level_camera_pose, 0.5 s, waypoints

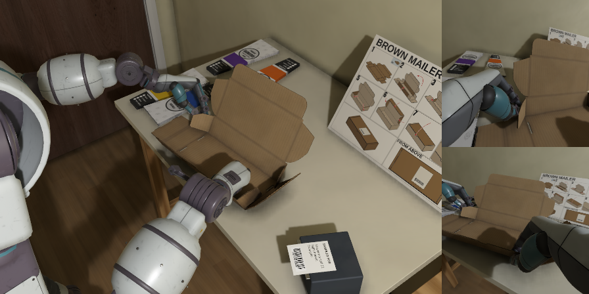R -51 935 854, -17 90 40, 75 -14 64, 0, tips 20 45 153, 27 62 154, 6 66 153. L -123 916 1152, 45 73 -51, -74 0 -67, 0, tips 20 -51 153, 30 -66 155, 6 -65 154. Base. Camera 1762, -5 67 74, 100 7 0
R487734463483590540575486564000t500500500i500500500m500500500 L469729538545573449426500433000t500500500i500500500m500500500 B500500500

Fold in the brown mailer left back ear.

R487735464483590539575486565000t505525490i502482492m499499500 L472729528545573449426500433000t504475490i498516493m501509496
